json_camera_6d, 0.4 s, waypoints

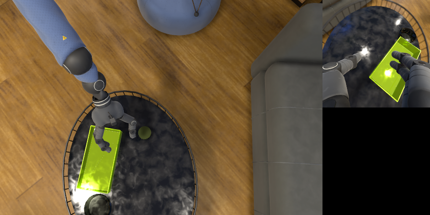R -162 124 961, 21 78 59, -89 40 -21, 82, tips 0 -53 176, 15 52 178, -15 51 178. Camera 1479, 0 -23 -97
{"arm": {"position": [-0.162, 0.124, 0.961], "rotation": [0.400, 0.476, -0.783, -0.891, 0.402, -0.210], "gripper": 0.082, "thumb": [0.000, -0.053, 0.176], "index": [0.015, 0.052, 0.178], "middle": [-0.015, 0.051, 0.178]}}

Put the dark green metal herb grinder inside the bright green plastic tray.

{"arm": {"position": [-0.094, 0.072, 0.976], "rotation": [0.203, 0.565, -0.800, -0.979, 0.139, -0.150], "gripper": 0.086, "thumb": [0.000, -0.055, 0.176], "index": [0.015, 0.054, 0.178], "middle": [-0.015, 0.053, 0.178]}}
